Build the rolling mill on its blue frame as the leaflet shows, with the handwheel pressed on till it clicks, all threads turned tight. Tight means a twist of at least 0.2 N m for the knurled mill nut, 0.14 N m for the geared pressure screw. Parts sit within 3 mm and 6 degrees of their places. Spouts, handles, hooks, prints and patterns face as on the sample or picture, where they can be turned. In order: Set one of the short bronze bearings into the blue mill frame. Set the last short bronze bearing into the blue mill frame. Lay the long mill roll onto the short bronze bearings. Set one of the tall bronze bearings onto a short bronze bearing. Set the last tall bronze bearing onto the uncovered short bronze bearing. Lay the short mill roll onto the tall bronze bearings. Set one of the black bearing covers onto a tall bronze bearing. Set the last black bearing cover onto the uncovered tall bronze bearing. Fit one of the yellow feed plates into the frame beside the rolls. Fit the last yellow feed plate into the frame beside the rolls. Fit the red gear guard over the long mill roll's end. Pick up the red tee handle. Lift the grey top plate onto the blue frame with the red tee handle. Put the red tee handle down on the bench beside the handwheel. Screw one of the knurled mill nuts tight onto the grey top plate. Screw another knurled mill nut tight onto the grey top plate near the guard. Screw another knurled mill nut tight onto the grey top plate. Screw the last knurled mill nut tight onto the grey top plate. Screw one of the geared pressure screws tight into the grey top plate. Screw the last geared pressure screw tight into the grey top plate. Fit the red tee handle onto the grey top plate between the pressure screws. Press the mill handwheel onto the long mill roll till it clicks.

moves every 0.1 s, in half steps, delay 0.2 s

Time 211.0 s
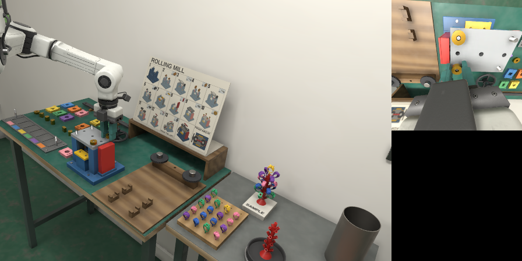C527 R435647507500600501410500543033e357565520

hold
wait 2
R500500500500456500500
R500500500500412500500
R500500500500396500500
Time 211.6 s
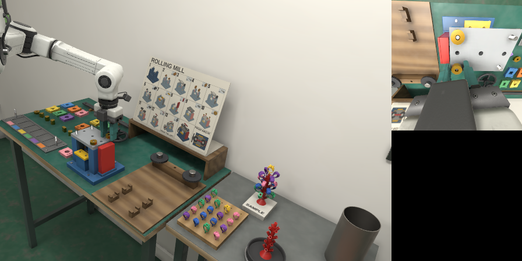C527 R435646507500600501408499540033e356566520

R500500500500396500500e494524494
R500498500500394500500
R500500500500394500500
R501500498503394499500
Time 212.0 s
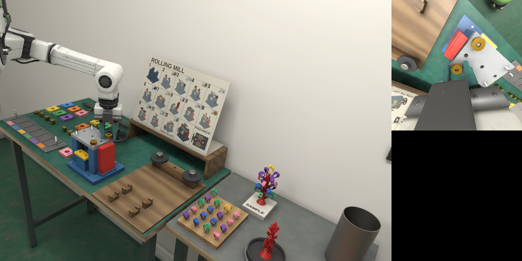C527 R435646507500600500406500466033e355572518

R498500499502394501500e495526492
R498498499500394500500
R500500500500394500500
R501500498501394498500
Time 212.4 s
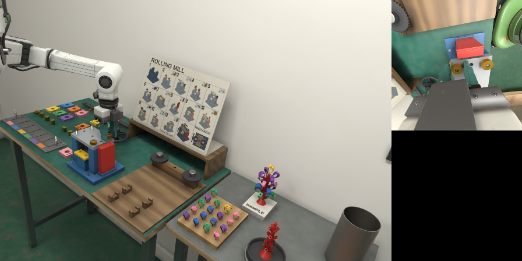C527 R435646507499600500458500409033e353579516

R500500500501394498500e497534486
R500500500500394500500
R500500500500394500500
R500500500500394500500e499538483
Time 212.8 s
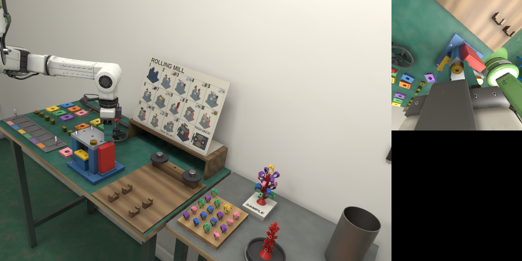C527 R435646507500600500534500406033e353587513

R498498499500394500500
R500500500500394500500
R501500498502394501500e503526488
R501500498502394501500e502508497
